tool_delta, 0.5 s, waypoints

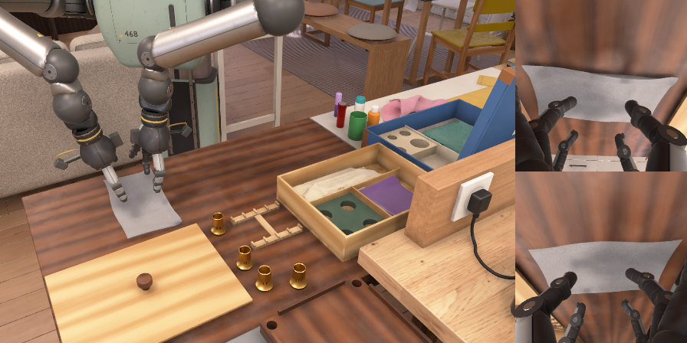R -335 642 908, 22 97 11, -47 0 88, 66, tips 0 -43 145, 23 103 129, 0 41 147, -23 102 129. L -259 640 946, -14 99 -7, 47 0 -88, 65, tips 0 42 145, 23 -103 129, 0 -41 147, -23 -103 129. Base. Camera 1505, 0 55 84, 100 0 0

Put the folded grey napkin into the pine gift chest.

R514506542500500503501t500500500i500500500m500500500r500500500 L508498544501500503501t500500500i500500500m500500500r500500500 B500500500
